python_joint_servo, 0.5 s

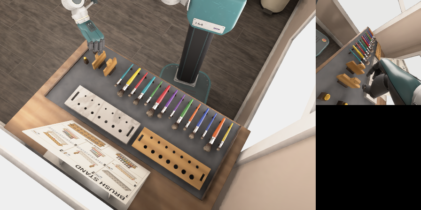R joints 78 119 -90 114 135 -58 -102, 308 -425 139, 34 -3 -94, 28 96 7, 12, tips 15 28 124, 15 66 125, 6 44 75, -10 40 66, -21 39 60. Torso joints 656. Base. Camera 849 -14 1083, -37 -7 -92, -31 95 6
arm.servo_j([1.367, 2.082, -1.572, 1.998, 2.349, -1.009, -1.776])
arm.gripper.move(0.012)
arm.move_thumb(0.015, 0.028, 0.124)
arm.move_index(0.015, 0.066, 0.125)
arm.move_middle(0.006, 0.044, 0.075)
arm.move_ring(-0.010, 0.040, 0.066)
arm.move_little(-0.021, 0.039, 0.060)
torso.move(0.656)
base.move(0.000, 0.000, 0.000)

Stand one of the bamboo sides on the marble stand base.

arm.servo_j([1.371, 2.081, -1.612, 1.997, 2.349, -0.980, -1.804])
arm.move_index(0.015, 0.067, 0.126)
arm.move_middle(0.006, 0.043, 0.075)
arm.move_ring(-0.010, 0.040, 0.067)
